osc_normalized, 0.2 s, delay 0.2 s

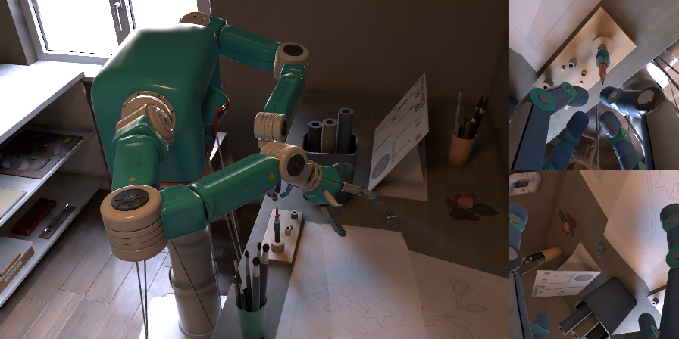R 458 -326 371, 61 36 -70, -78 43 -46, 126, tips 0 -73 123, 72 0 123, 0 73 123, -72 0 123. L 299 -108 208, 5 2 -100, -17 -99 -3, 19, tips 0 16 123, 16 0 123, 0 -16 123, -16 0 123. Base. Camera 352 -1133 1031, -9 81 -59, 100 8 -4

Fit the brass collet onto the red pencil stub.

[0.000, 0.000, 0.000, 0.000, 0.000, 0.000, -1.00, 0.000, 0.000, 0.000, 0.000, 0.000, 0.000, 0.000, 0.000, 0.000, 0.000, 0.000, 0.000, -0.007, 0.123, -0.022, -0.028, 0.010, 0.511, 0.70, 0.000, 0.000, 0.000, 0.000, 0.000, 0.000, 0.000, 0.000, 0.000, 0.000, 0.000, 0.000, 0.000, 0.000, 0.000]
